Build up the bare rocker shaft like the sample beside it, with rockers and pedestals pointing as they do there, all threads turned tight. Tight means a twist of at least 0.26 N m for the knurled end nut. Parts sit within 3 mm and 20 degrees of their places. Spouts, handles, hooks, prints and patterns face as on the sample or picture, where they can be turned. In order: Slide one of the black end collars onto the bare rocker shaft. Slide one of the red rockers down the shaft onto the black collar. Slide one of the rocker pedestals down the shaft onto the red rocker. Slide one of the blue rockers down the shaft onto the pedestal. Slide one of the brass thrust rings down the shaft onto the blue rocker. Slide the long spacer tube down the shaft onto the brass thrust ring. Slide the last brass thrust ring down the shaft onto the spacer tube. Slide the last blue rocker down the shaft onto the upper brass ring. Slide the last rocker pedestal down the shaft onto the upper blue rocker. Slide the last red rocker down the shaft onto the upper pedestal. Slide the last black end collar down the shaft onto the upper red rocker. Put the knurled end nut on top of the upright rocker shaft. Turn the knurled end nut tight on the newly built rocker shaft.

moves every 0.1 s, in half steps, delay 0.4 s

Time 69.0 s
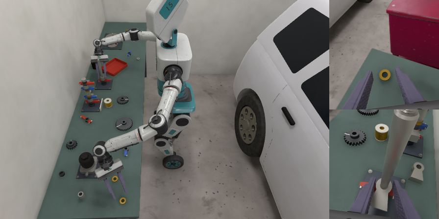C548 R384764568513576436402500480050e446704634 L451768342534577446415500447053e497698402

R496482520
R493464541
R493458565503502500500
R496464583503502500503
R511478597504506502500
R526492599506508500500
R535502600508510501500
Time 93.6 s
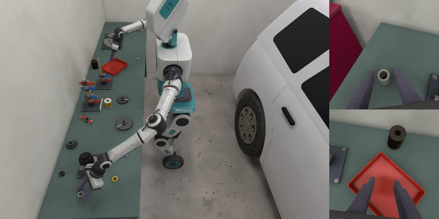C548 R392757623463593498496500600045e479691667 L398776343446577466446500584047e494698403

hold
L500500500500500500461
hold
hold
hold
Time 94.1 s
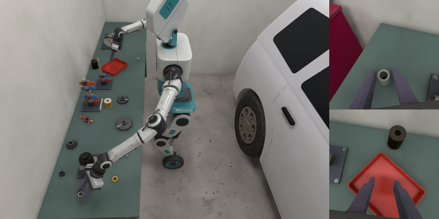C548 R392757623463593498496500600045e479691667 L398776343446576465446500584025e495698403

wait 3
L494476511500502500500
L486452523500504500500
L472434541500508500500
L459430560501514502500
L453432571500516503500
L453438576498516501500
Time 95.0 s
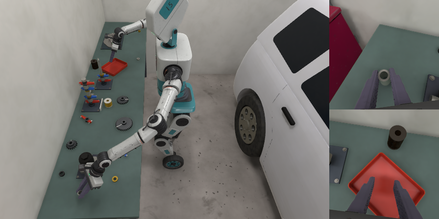C548 R392757623463593498496500600045e479691667 L396771346445576466448500585025e496696402

L450442579500516500500
L447446582501518502500
L449448582500518503500
Re501500502 L453448586498516501500e477482507
L459450589500516500500
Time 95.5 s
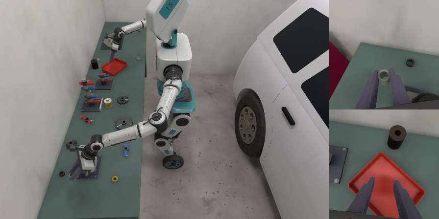C548 R392757623463593498496500600045e479691667 L384753365440576474460500592025e496692402

L464452593500516500500
L471456595500514500500
L475456596501514502500
L479456598503514500500
L484460600502512499500
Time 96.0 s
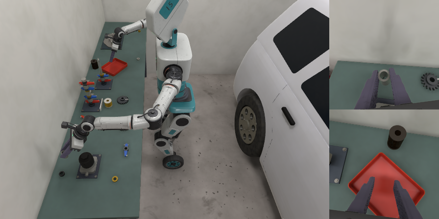C548 R392757623463593498496500600045e479691667 L372739389436575483475501597025e490688404

L488460601500512500500e478482511
L493462602500512500500e477478513
L496462602502510499500
L499466602500510497500
L502466602500510497500
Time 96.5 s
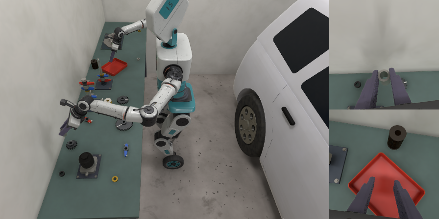C548 R392757623463593498496500600045e479691667 L366727417435575491487500599025e484684407

L505468602500510497500
L506468604502510499500
L509470604502510499500e466478528
L509474604502510499500e464476532
L509474604500510500500e464478534
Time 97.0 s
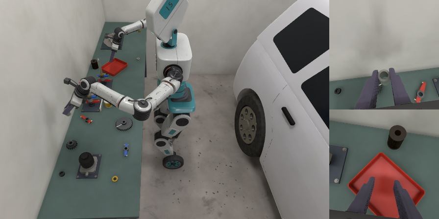C548 R392757623463593498496500600045e479691667 L367718445436577498497500600025e475680412

L509476604500510500500e462480539
L510476606502512499500e462480541
L511480607502512499500e463478546
L511482607500512500500
L512484604500512500500
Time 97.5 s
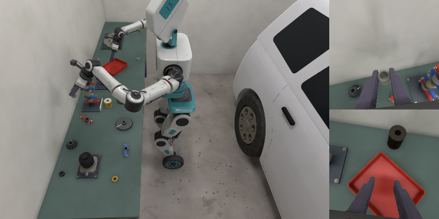C548 R392757623463593498496500600045e479691667 L369710474437577504506500600025e465674421

L513484606500512500500
L514488607500512500500
L514490607501514502500
L514492607501514502500
L517496607501514502500
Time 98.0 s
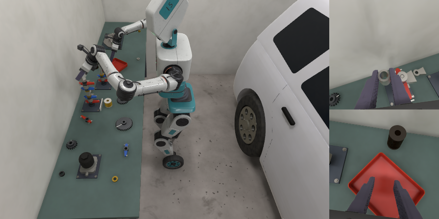C548 R392757623463593498496500600045e479692667 L372705504438578511517500598025e455669436

L517498607501514502500e479486567
L517500607501516502500
L517502607501516502500
L518506609501516502500
L519510606501514502500
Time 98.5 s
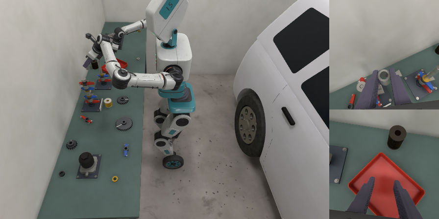C548 R392757623463593498496500600045e479692667 L377704534440577519530500595025e448665454

L518514599501514502500
L513520579501512502500
L509526556501508502500
L505518527
L502506509
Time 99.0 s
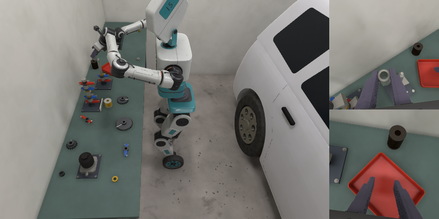C548 R392757623463593498496500600045e479692667 L382706563442577528543500590025e444666474

hold
hold
L492510499
L487522501
L491530502
L498534501
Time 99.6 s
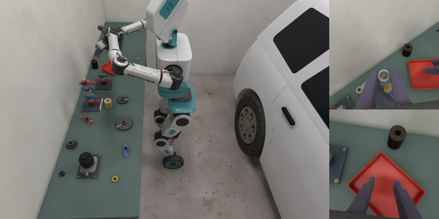C548 R392757623463593498496500600045e479692667 L383710571443576530546500589025e443668479

L500552500
L499576498
L498592501
L500598500
L500596500e496540501
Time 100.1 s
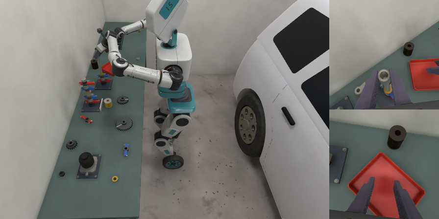C548 R392757623463593498496500600045e479692667 L382717571443576530546500589025e442673479

L500582500
L500550500
L500524500499500498515
hold
hold
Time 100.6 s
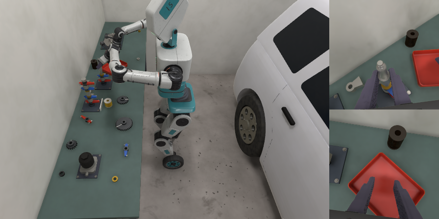C548 R392757623463593498496500600045e479691667 L381743571443576530546500589025e440684479

hold
hold
L500500500
hold
hold
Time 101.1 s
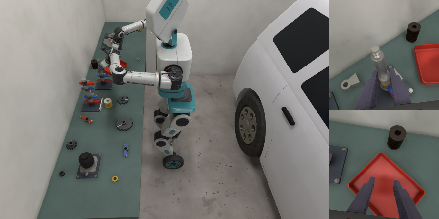C548 R392757623463593498496500600045e479691667 L381748571443577530546500589040e440686480

L518482490
L537462478
L551458455501494502500
L560470434500488500512
L550486414500478500500
L535502397499470498500
L527510388499466498500e512494441
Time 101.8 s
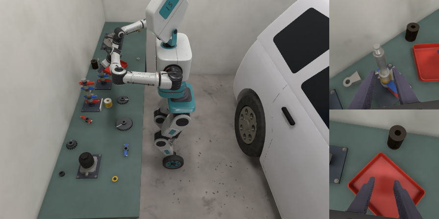C548 R392757623463593498496500600045e479691667 L387742568443577530546500589040e441682473

L524514385499466498500e517490440
L524516385499466498500
L522516385499464498500
L522516385499462498500
L522516385499464498500
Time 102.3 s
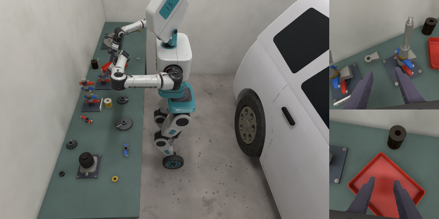C548 R392757623463593498496500600045e479692667 L398741542437576515523499597052e444679455

L522516385499464498500e528504447
L524516385497464500500e531502444
L523516387497464500500e533506444
L524516388499464498500e538510446
L526516387500464500500e543508446
